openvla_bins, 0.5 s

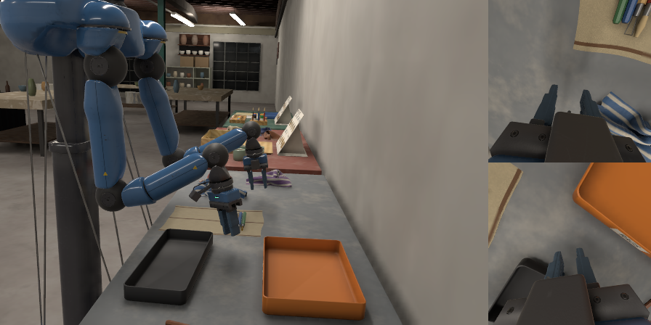R -37 198 1224, 20 97 15, 63 -1 -77, 25. L 58 92 1679, 14 97 21, -99 12 8, 42. Base. Camera 1342, 4 -97 -22

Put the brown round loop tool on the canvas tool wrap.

129 146 48 139 191 143 75 128 128 128 128 128 128 113 128 128 128
